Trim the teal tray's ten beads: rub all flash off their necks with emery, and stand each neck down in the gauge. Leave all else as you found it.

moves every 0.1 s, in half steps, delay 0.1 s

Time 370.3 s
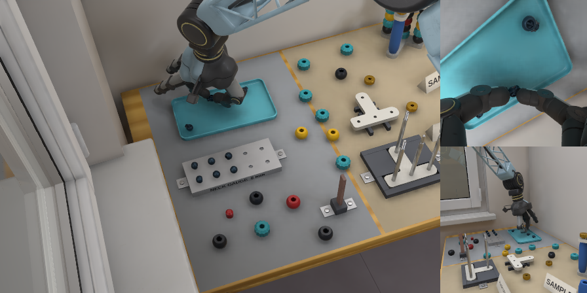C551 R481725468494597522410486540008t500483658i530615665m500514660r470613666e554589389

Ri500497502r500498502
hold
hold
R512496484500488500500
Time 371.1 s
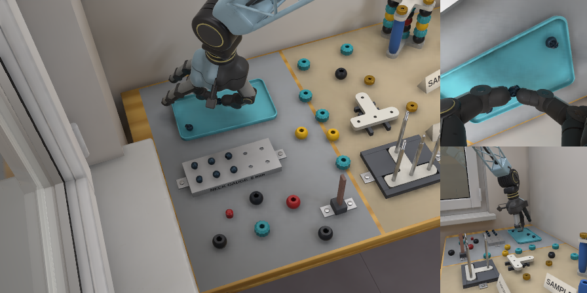C551 R488722458488597521402485514008t500483658i530610668m500514660r470612667e564579387

R561488418500438500500
R561496418500436500500
R558500418501436501500
R555506423499440501500
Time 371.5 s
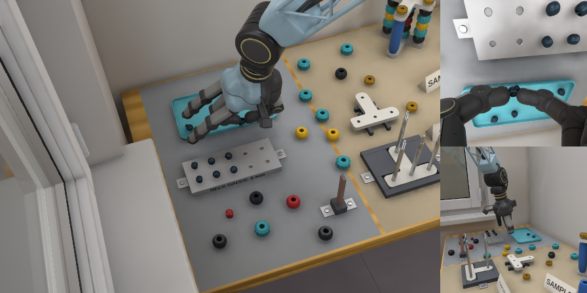C551 R499721442480597516405485474008t500483658i530610668m500514660r470610668e578572386

R550508433499448501500
R535514455499464501500
R518518473499480501500
R506514489
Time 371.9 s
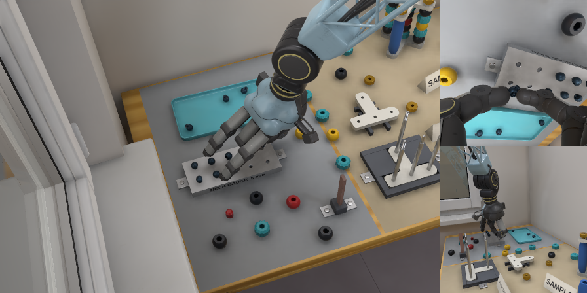C551 R508723430475596510419484444008t500483658i530610668m500514660r470610668e593569388

R503506497
hold
R500500500499500499500
hold
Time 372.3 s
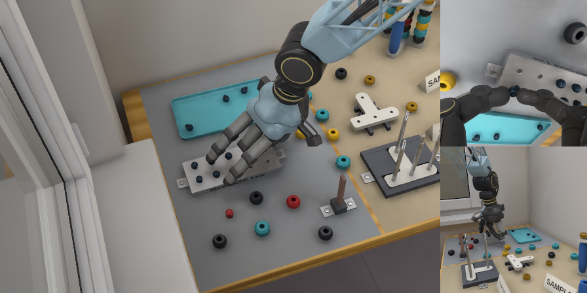C551 R509724429475596508420484443008t500483658i530610668m500514660r470610668e594570389

hold
R500510500500496500500
R499516499500494500500
R500512500
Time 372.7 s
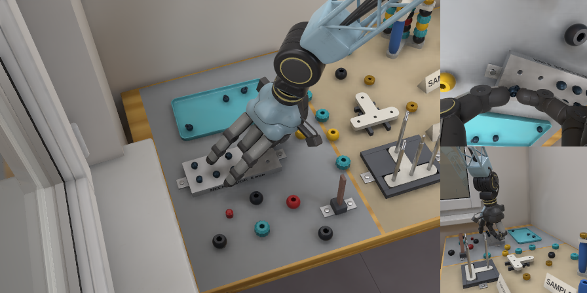C551 R509726429475597507421484441008t500483658i530610668m500514660r470610668e594572391

R500502500500498500500
hold
hold
R500500500m500498499
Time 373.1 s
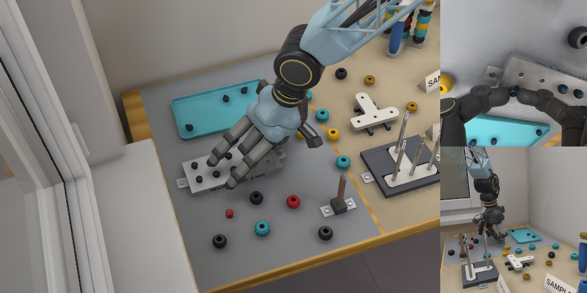C551 R509726429475597507421484440008t500483658i530610668m500514660r470610668e594572391

Rt500501500m500499500
Rt500499500m500501500
hold
Rt500498500m500502500
Rt500497500i500503498m500503500r500503498
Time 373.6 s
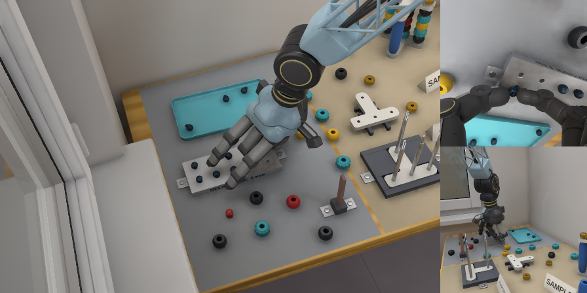C551 R509726429475597507421484440009t500482658i530610668m500514660r470610668e594572391

Rt500498500i500509494r500509494
Rt500499500i500511492r500510493
Ri500510492r500510493
Ri500507494r500507495
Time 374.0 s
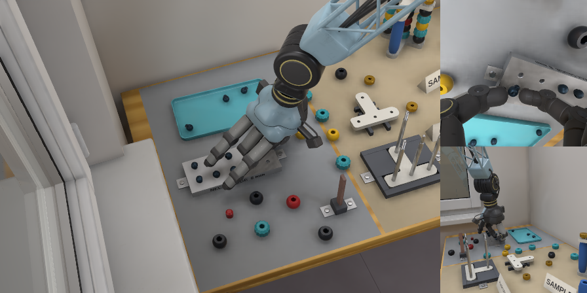C551 R509726429475597507421484440014t500480658i530620661m500517660r470620661e594572391

R500500500499502499500
R500500500489510494500r500502498
R499500501477520486500
R500502506460532480500i500501499r500503497
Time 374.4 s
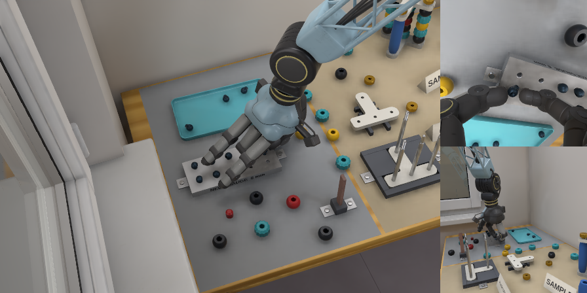C551 R509726429480598501416484448014t500480658i530624658m500517660r470622659e594575393

R498500504447542477500
R498500504440544481500e515588567
R498500504441542489500
R501502504451534493500
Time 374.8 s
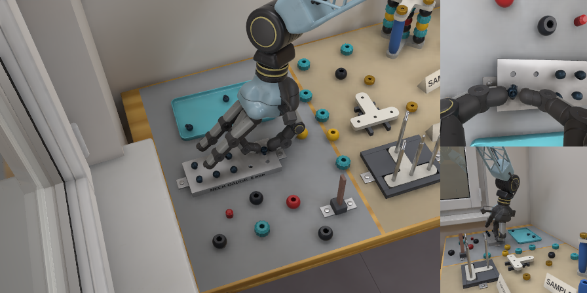C551 R509726429488593466403481483014t500480658i530624657m500517660r470622659e596591406

R501502501465524497500
R501502501480514499500
hold
hold
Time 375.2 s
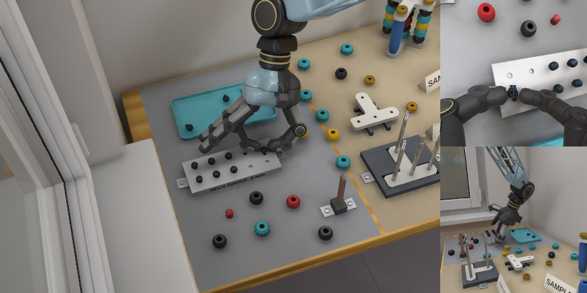C551 R509726429485587453402481498014t500480658i530624657m500517660r470622659e598599411

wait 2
Rt500503500m500497500r500503497
Rt500505500m500495500
Rm500495500
Rt500504500m500495500r500503497
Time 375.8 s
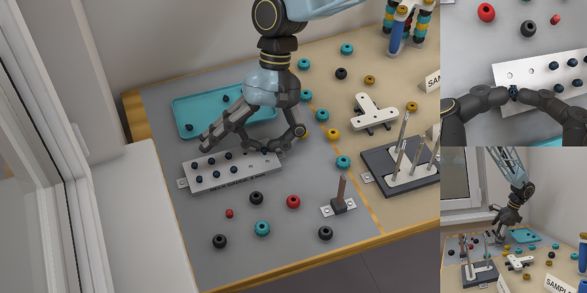C551 R509726429485587453402481498008t500483658i530624657m500514661r470622660e598599411

Rt500500499m500498499
Rt500501498i500496504m500495497r500501499
Rt500502498i500493506m500494496r500497503
Rt500503498i500493506r500494505
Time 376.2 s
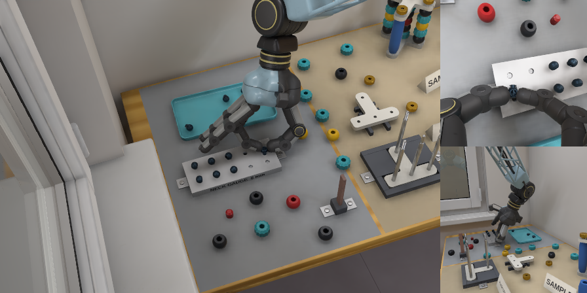C551 R509726429485587453402481498008t500483658i530622659m500514660r470620661e598599411

R501492499i500492506r500493505
R500478500t500504498i500492506r500494505
R500472500i500492506
Ri500492505r500495504
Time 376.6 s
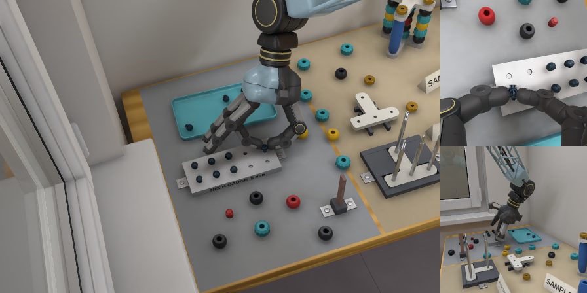C551 R509723429485587453402481497008t500483658i530613667m500514660r470613667e599597410

Ri500493505r500496502
hold
Ri500495503
Ri500499501r500495503
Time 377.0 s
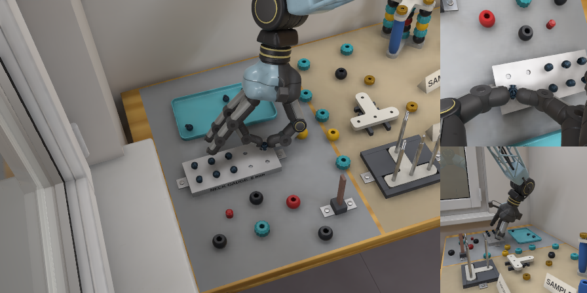C551 R509723429485587453402481498008t500483658i530607671m500514660r470608669e599597409

Rr500493504
R500498500506508500500i500501499m500495498
R501498501519524497500t500503499i500504497r500497501
R501496501529538493500i500505496m500496498r500501499
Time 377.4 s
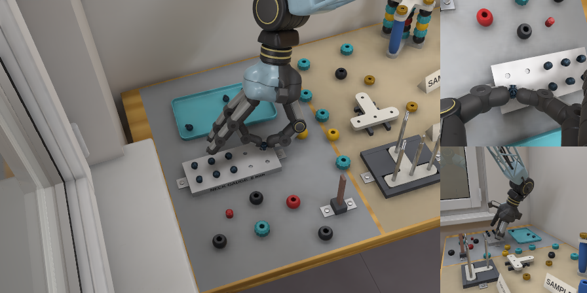C551 R509723430482589459402482504008t500483658i530606671m500514660r470602673e599592407

R499496501533544489500i500502498r500503498
R499498501533546486500r500504498
R499498501533546486500r500504498
R498496504532542485500r500504498e429438427
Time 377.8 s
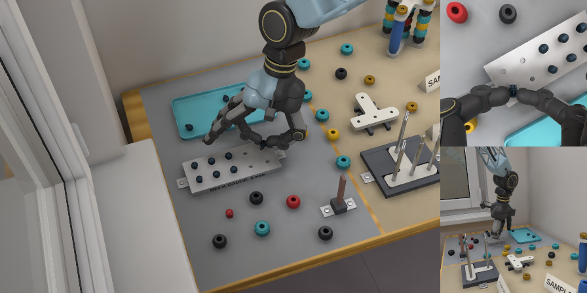C551 R508723431481597487407486533008t500483658i530608670m500514660r470606671e589574392

R498498504526538482500i500501499e428456435
R498500504525538480500r500502498e422468441
R497500503525536480500i500502499r500502499e418476442
R496506501521530481500r500502499
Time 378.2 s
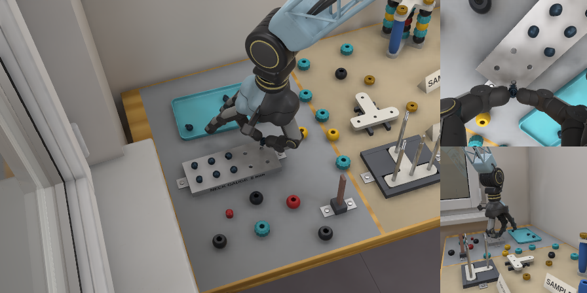C551 R508722432494599509418490557008t500483658i530608669m500514660r470608669e574567380

R497514503516522485500
R499510501509512492500
R500502500
hold
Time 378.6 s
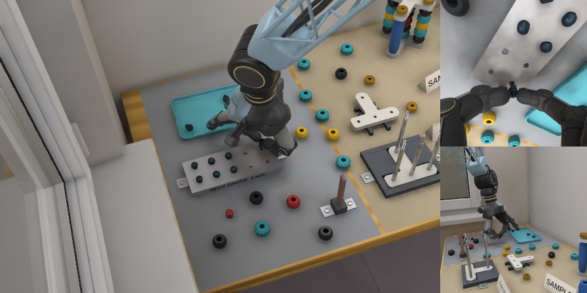C551 R508724433501599516424490564008t500483658i530610668m500514660r470610668e565567375

hold
hold
hold
R501508501499500501500
R501514501496500504500
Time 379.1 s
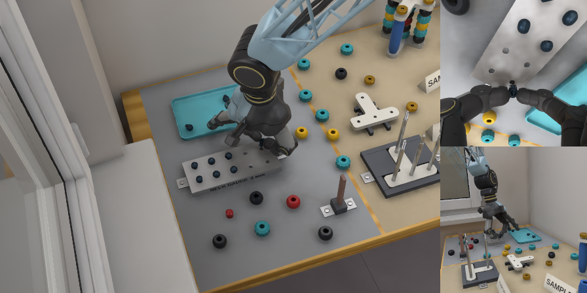C551 R508724433501599516424491564008t500483658i530610668m500514660r470610668e565567375

R501512501
hold
hold
hold
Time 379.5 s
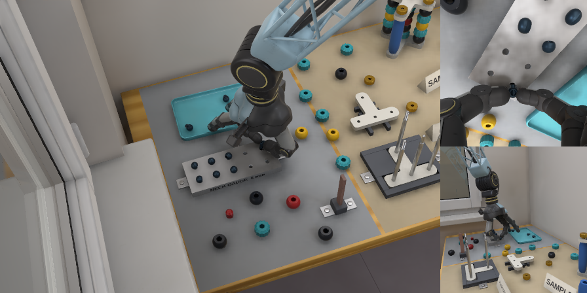C551 R508726433500599514424491564008t500483658i530610668m500514660r470610668e566568377

Rt500502499m500497499
Rt500501500m500499500
Rt500499500m500501500
hold
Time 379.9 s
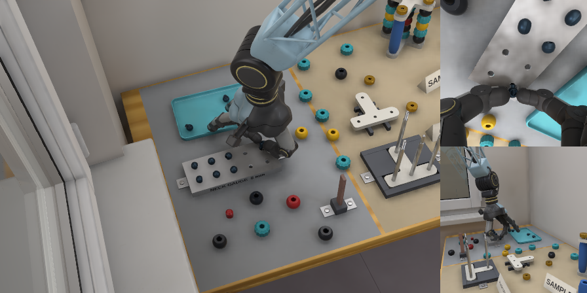C551 R508726433500599514424490564008t500483658i530610668m500514661r470610668e566568377

Rt500498500m500502500
Rt500497500i500503498m500503500r500503498
Rt500498500i500509494r500509494
Ri500512491r500511491
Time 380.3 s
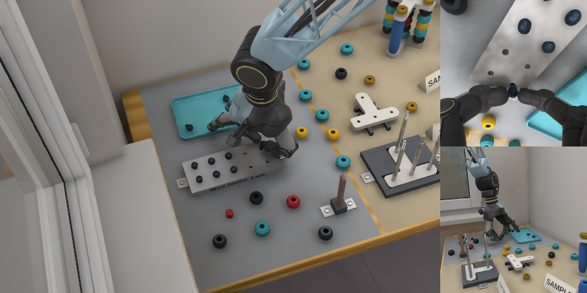C551 R508726433500599514424490564012t500481658i530611668m500516661r470611668e566568377

Ri500510492r500510492
Ri500507494
R503500500497500503500r500506495
R503500500489500512500e538504525
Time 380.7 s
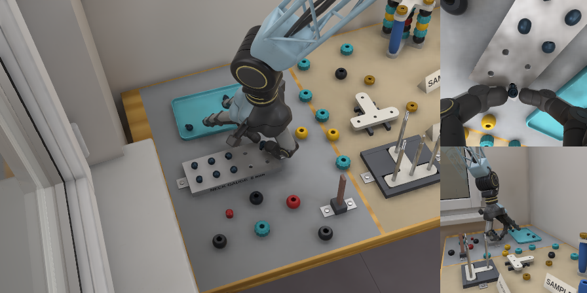C551 R508726433500599514424490564014t500480658i530623659m500517661r470620662e566568377

R504500502480502523500i500501499r500505496e566510543
R506500503476504530500e584516554
R504500504476504533500e593522559
R504500504476502533500e596530559
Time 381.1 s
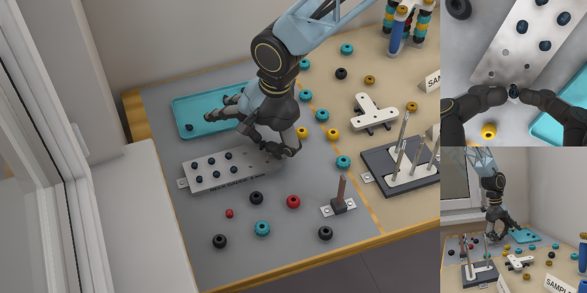C551 R508727433481598499428487568014t500480658i530624657m500517661r470623658e582571387

R504500504476502533500r500502498e599538559
R506500503476504533500e599542556
R504500502476502533500
R504500502483502526500
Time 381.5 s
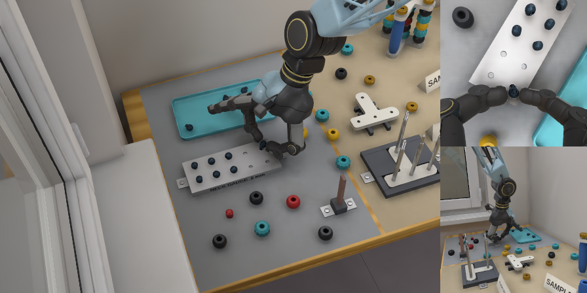C551 R508726433460590484432483571014t500480658i530624657m500517661r470623659e601580398

R503500503492502515500
R499498499497500506500
hold
R501500501
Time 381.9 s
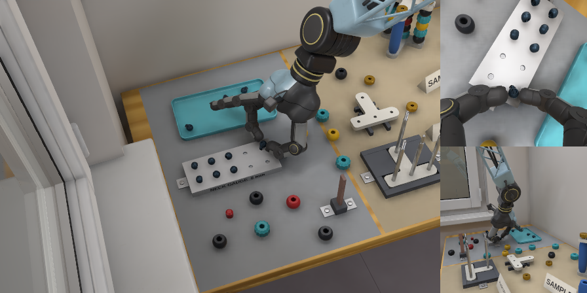C551 R509726433454587481433481572014t500480658i530624657m500517661r470623659e607583402

hold
hold
R499500501500502500500
R499500501500504500500
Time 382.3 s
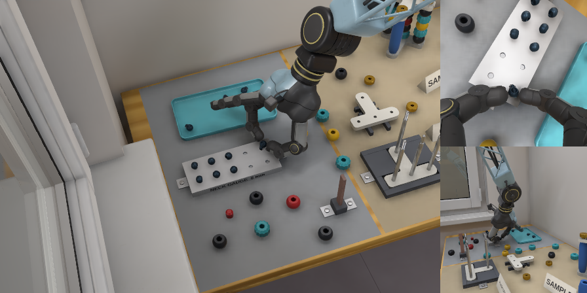C551 R509726433454587481434481573014t500480658i530624657m500517661r470623659e608583402

hold
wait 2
Rt500504500m500496500r500502498
Rt500505500m500494500
Rt500505500
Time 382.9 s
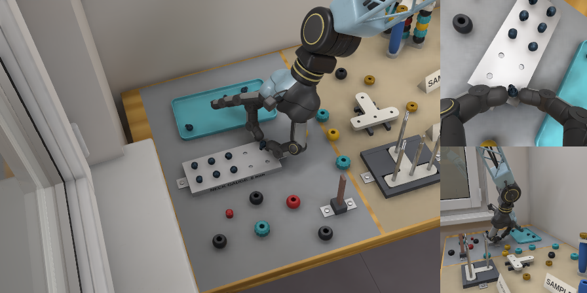C551 R509726433454587481435481573011t500481658i530624657m500516661r470622659e607583402

Rt500505499m500494499
Rt500501498i500499501m500497497r500502498
Rt500502497i500493506m500494496r500498501
Rr500495504
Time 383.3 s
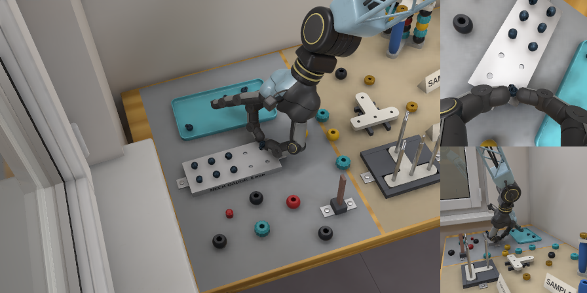C551 R509726433454587481435481573008t500483659i530624658m500514661r470621660e607583401

Rt500504498i500492506m500494497r500494505
R500492500i500492506r500496503
R500476500i500492506r500498502
R500474500i500492505r500498501
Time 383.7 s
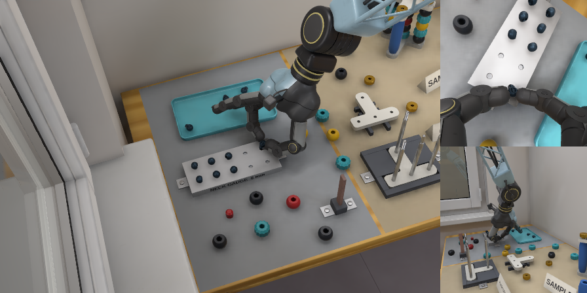C551 R508725433454587481435481573008t500483658i530614665m500513660r470613667e607583401

R501486499i500492505r500498501
R500498500i500493504
Ri500493504
hold
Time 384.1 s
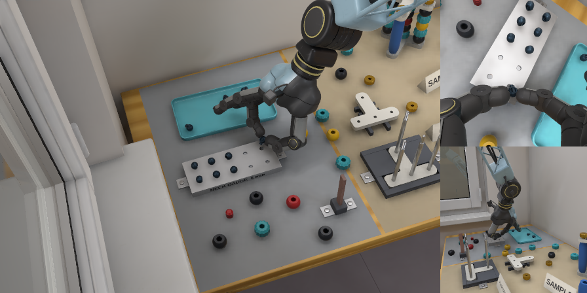C551 R509722433454587481435481573008t500483658i530605671m500513660r470606671e608580400

hold
R510488491495488507500t500507496i500499500m500490495r500506496
R521476478488474511500t500510494i500499500m500485492e546518515
R539470465478456517500t500511494i500497501m500484491r500504497e561542529
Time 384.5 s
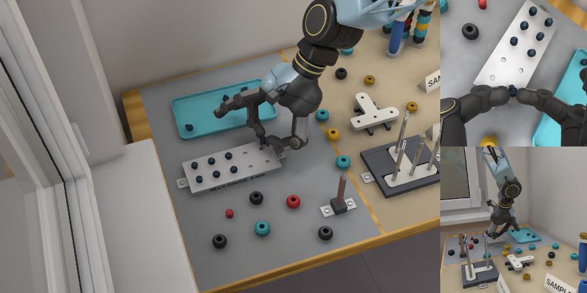C551 R511720431453584474429481568008t500483658i530601673m500513660r470608671e613582401

R545474451469442520500i500496502r500501499e560568543
R549476447464436519500i500496502
R549476447462434515500i500496502
R547476447461434511500r500503498
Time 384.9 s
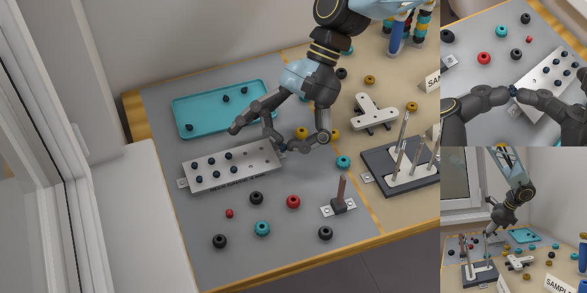C551 R519715421460571442410482540007t500483659i530597675m500513660r470604673e621592407

R547478447459436508500
R547478444457434503500
R547478441458434498500
R543480443459436494500
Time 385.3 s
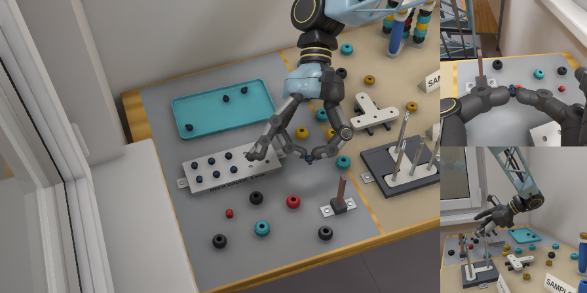C551 R531709407497545411402483495007t500483659i530595676m500513660r470604673e613611417

R539494454472454493500
R530506468485476495500
R519506483493490498500
R507504493
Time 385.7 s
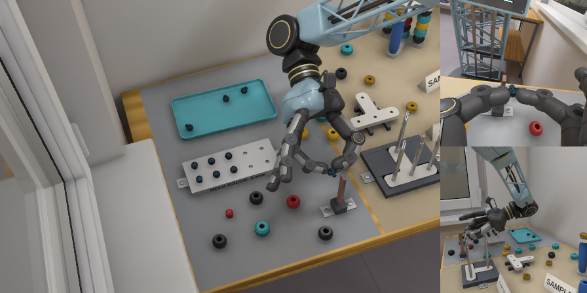C551 R538708400518533407404484476007t500483659i530595676m500513660r470604673e608617419

hold
hold
hold
R502498496517488504500
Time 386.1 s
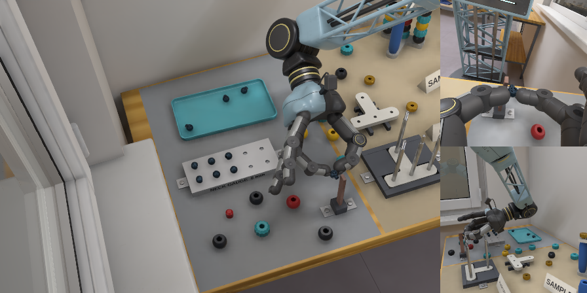C551 R538708400518532407404484476007t500483659i530595676m500513660r470605673e607617419

R505498493529478509500
R503502492524484508500
R503516497
R503530500503500500500
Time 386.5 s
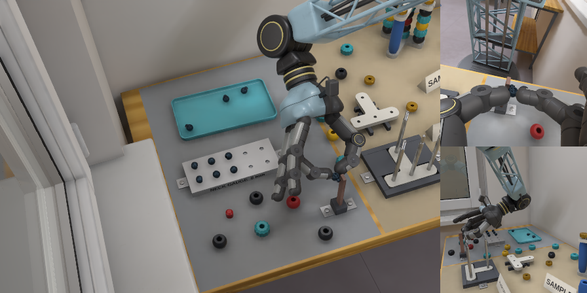C551 R539709398525546415408484464007t500483659i530595676m500513661r470605672e606609416

R503538500
R503544500
R503544500
R499534501
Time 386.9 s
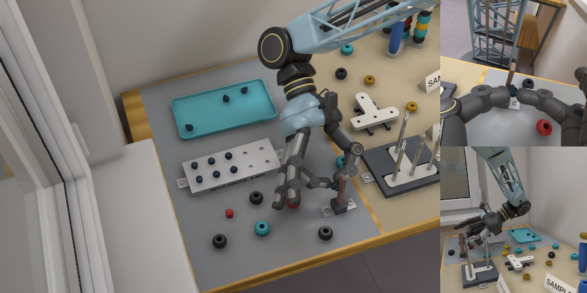C551 R539719398526547415408485464007t500483659i530595676m500514661r470605672e604615418

R497520503
R497498503
R499476501
R500456500
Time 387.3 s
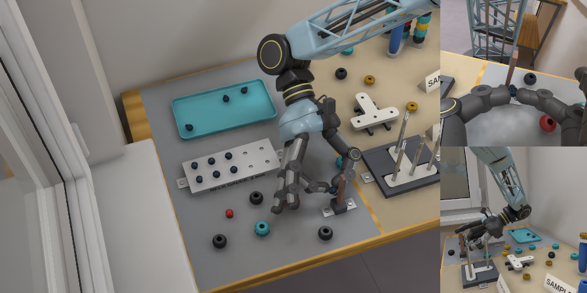C551 R539720399526547415408485464007t500483659i530595676m500513661r470605672e603617419

R500448500e512470489
R500450500
R503464497
R504488496
